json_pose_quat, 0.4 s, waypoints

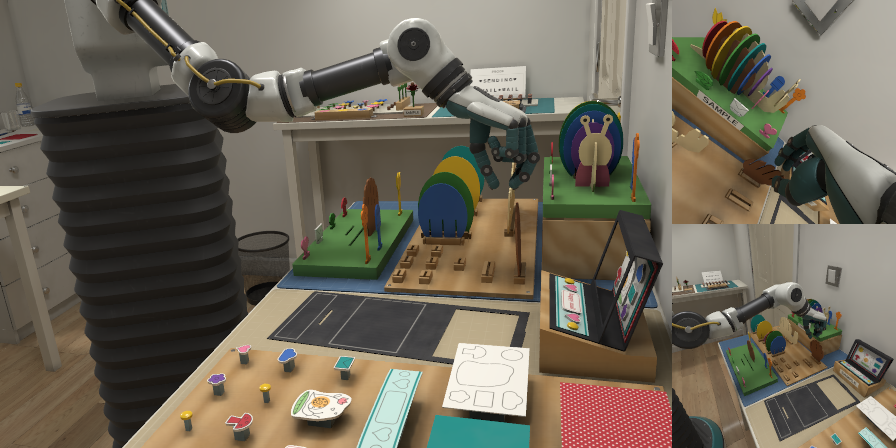R 564 -575 144, 3 -12 -99, 90 -42 7, 13, tips 15 33 124, 23 60 125, 6 61 125, -10 41 66, -21 39 59. Base. Camera 231 -1397 383, 10 94 -31, 99 -14 -9
{"arm": {"position": [0.564, -0.575, 0.144], "rotation": [0.057, 0.844, 0.534, -0.019], "gripper": 0.013, "thumb": [0.015, 0.033, 0.124], "index": [0.023, 0.060, 0.125], "middle": [0.006, 0.061, 0.125], "ring": [-0.010, 0.041, 0.066], "little": [-0.021, 0.039, 0.059]}, "base": [0.000, 0.000, 0.000]}

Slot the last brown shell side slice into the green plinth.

{"arm": {"position": [0.577, -0.591, 0.132], "rotation": [0.063, 0.843, 0.534, -0.017], "ring": [-0.010, 0.041, 0.067]}}
